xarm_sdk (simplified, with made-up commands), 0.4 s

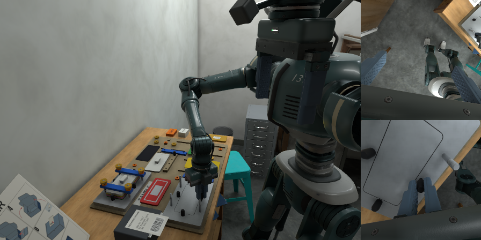R 362 -58 50, 0 0 -100, -96 -29 0, 12. L 331 301 525, 0 0 -100, 0 -100 0, 110. Base. Camera 549 628 649, -16 -91 -39, -98 18 -3
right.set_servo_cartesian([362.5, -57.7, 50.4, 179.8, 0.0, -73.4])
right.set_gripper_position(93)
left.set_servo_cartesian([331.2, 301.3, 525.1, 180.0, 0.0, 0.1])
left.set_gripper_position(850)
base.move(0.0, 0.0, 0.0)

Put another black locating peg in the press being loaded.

right.set_servo_cartesian([362.5, -57.7, 43.4, 179.8, 0.0, -73.4])
right.set_gripper_position(0)
base.move(-0.1, 0.0, 0.0)
